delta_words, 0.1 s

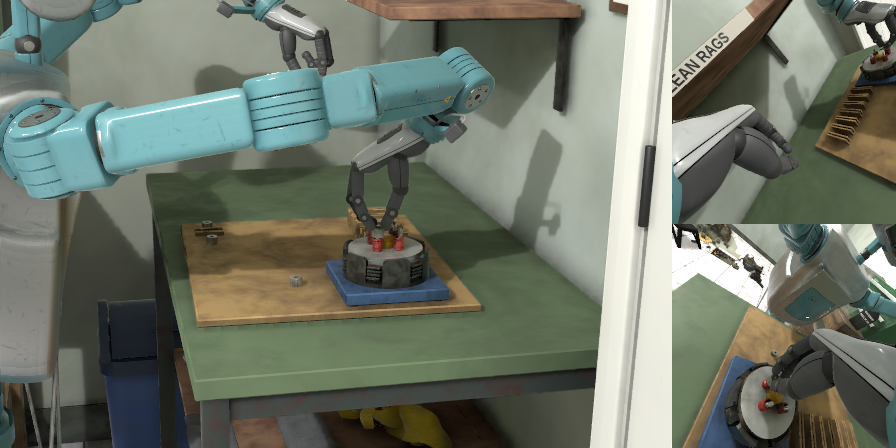R 65 445 1479, 1 100 0, -98 1 18, 5, tips 14 38 125, 24 57 125, 7 57 125. L -38 326 1902, 17 98 -5, -95 18 27, 1, tips 16 -35 124, 16 -59 125, 7 -43 74. Base. Camera 561, 0 29 96, 100 -1 0

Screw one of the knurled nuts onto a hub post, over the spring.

R left 1 down 6 near 2 cw 27 open 1t500500500i500500500m500500500 L right 0 open 1t500501500i500500500m500500500 B500500500
